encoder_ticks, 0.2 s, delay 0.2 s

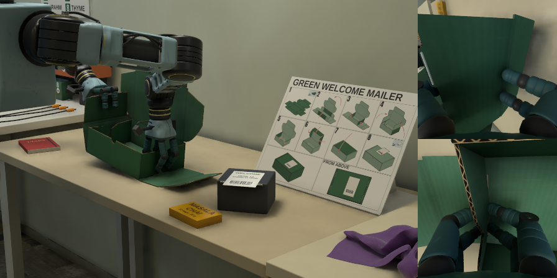R joints 80 22 -106 88 81 -70 -23, 459 -56 27, 0 0 -100, -4 100 0, 0, tips 18 -8 130, 19 6 126, -19 5 128, -19 -9 129. L joints 70 70 -88 104 127 -52 -75, 447 175 135, 3 -74 -67, -3 67 -74, 36, tips 18 26 110, 19 -26 111, -19 -26 110, -19 26 110. Torso joints 719. Base. Camera -624 -1462 524, 65 72 -23, 74 -67 -1
2962,2295,841,3048,2970,1249,1781,0,18,-8,130,19,6,126,-19,5,128,-19,-9,129,2846,2843,1042,3229,3492,1452,1195,36,18,26,110,19,-26,111,-19,-26,110,-19,26,110,719,0,0,2048

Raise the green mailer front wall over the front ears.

2958,2293,841,3041,2971,1252,1776,0,19,7,123,19,-1,124,-19,-3,124,-19,4,123,2834,2765,1029,3252,3419,1529,1289,37,18,26,110,19,-27,111,-19,-26,111,-19,26,110,719,0,0,2048
